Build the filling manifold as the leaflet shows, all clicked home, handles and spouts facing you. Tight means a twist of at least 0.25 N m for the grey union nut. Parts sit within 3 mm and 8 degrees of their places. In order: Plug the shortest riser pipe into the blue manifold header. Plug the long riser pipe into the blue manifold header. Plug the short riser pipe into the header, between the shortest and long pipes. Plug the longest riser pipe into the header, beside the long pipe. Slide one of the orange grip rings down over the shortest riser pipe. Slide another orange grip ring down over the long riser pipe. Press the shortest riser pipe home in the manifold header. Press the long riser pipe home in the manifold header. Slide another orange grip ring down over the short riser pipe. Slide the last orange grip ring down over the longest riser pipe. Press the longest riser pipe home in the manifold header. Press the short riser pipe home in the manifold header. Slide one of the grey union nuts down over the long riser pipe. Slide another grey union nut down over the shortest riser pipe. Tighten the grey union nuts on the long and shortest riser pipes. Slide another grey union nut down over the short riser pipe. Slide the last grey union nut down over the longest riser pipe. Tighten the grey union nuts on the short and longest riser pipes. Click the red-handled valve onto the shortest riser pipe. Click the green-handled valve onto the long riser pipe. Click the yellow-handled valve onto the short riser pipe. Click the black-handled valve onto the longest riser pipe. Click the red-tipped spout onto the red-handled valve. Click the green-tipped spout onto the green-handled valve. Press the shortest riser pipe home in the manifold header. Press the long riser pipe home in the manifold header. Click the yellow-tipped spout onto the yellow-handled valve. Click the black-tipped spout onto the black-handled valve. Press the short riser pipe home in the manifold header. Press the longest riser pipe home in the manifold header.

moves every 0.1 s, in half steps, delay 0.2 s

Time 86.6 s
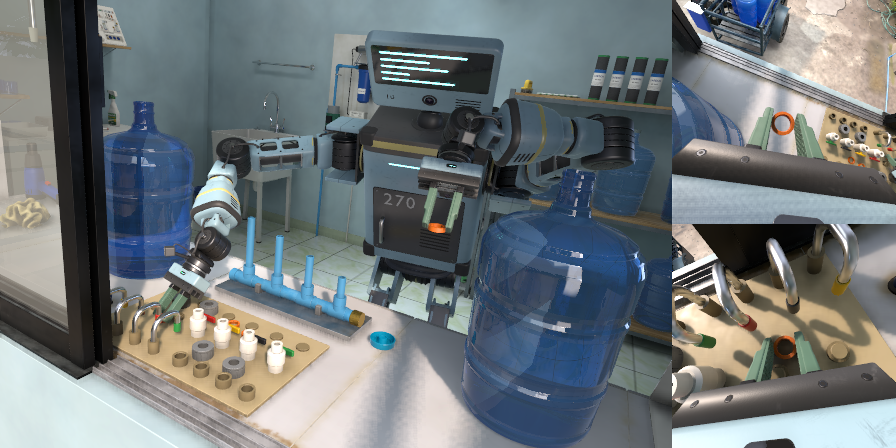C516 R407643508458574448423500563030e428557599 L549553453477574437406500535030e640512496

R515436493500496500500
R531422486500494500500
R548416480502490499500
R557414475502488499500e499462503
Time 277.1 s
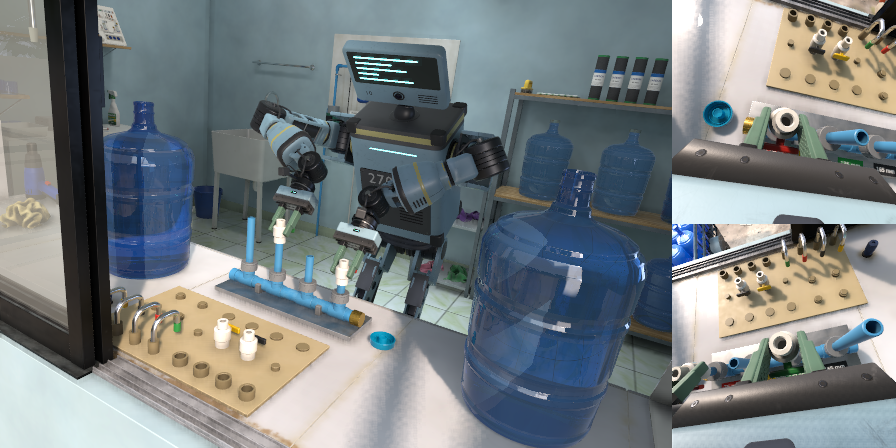C516 R470597552467575442413500549042e446530643 L512611527467575442414501550037e599533554

R503498501
R505494504 L503494505
R505490511 L506486512
R510478520 L514472522
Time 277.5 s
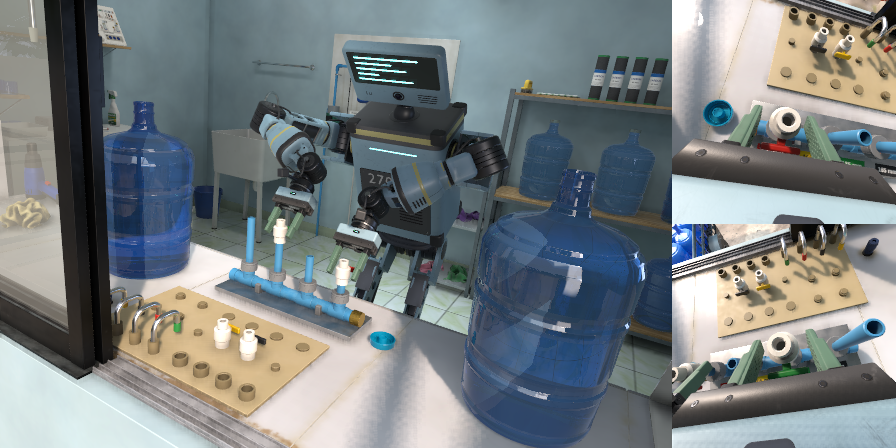C516 R469597551468575442413500549059e446530643 L512612527467575443414501550059e598533554

R515466530e496470513 L519460533
R515452533 L522442529
R509442531e497480515 L525430519e533450508
R497428521e494462528 L521422503500498500500e537446510
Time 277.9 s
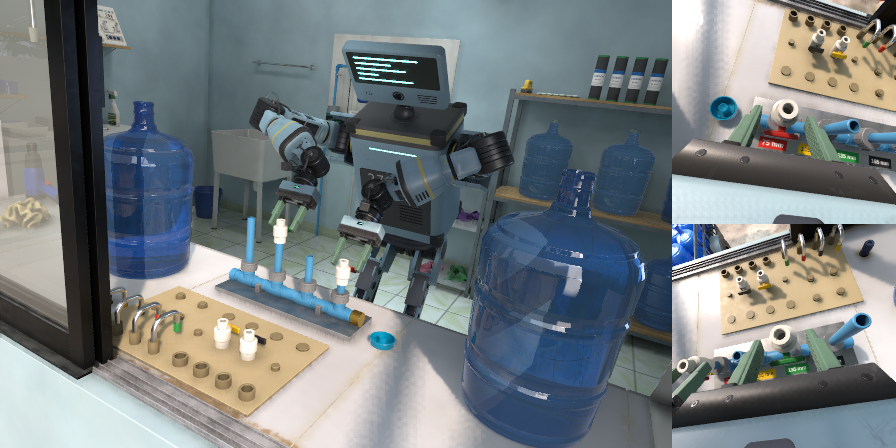C516 R472592555468575442413500549059e445526645 L515606531467575443414501550059e602528555

R487418514500500500500e498450530 L515418490499498503500e533454512
R484418508e498458530 L510436488
R484424504e498468526 L506458490
R487444500500500500500e501478515 L504482494
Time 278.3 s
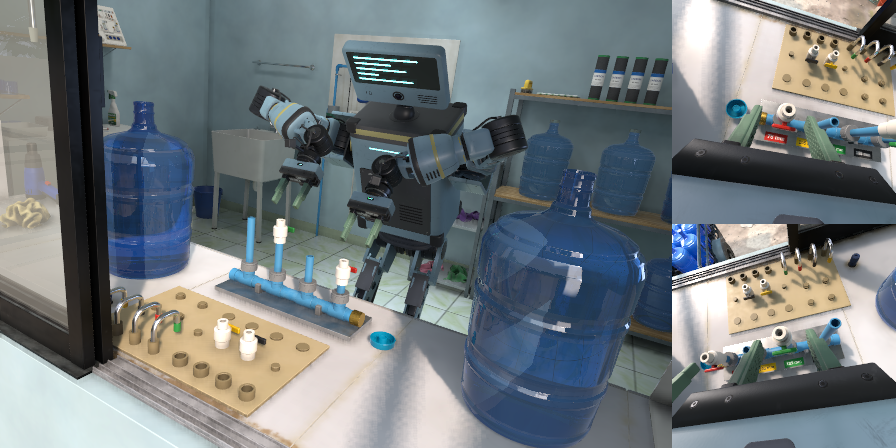C516 R471577560467575442413500549059e443518652 L520589533467574442413500550059e609518557

R490464498
R496486500
hold
hold
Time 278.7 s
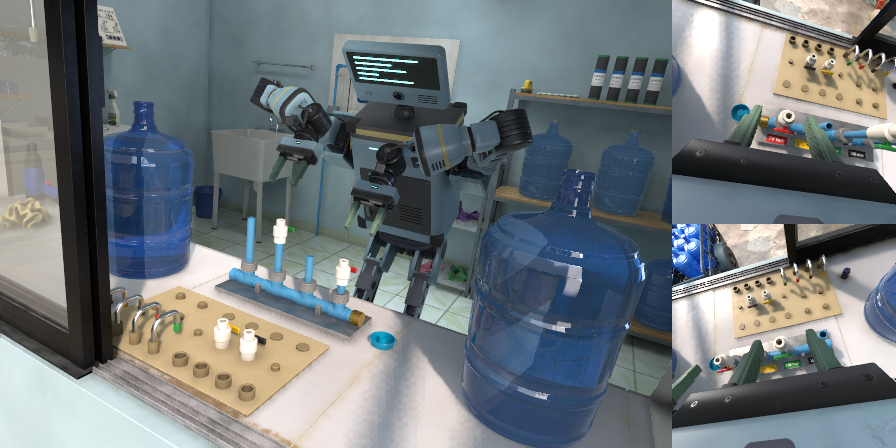C516 R469564561467575442413500549059e443512656 L521583531467574442413500550059e612515557

hold
B503500500
B511500500
B523499500
B535499500
